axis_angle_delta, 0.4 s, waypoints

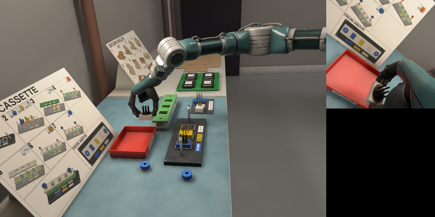R 737 -184 953, -1 0 -100, 100 -8 -1, 39, tips 15 19 124, 23 73 125, 7 73 125, -10 42 56, -22 42 51. Base. Camera 542 588 1325, 16 -90 -42, -99 -13 -9

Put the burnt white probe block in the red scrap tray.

position: 4.3 1.2 -3.8; rotation: -0.26 -0.96 -0.13 0.6; gripper: 2.4; thumb: 0.1 1.6 -0.3; index: -0.1 -0.8 -0.1; middle: 0.0 -0.8 -0.2; ring: 0.0 -0.1 0.1; little: 0.0 0.0 0.0
base: 0.0 0.0 0.0
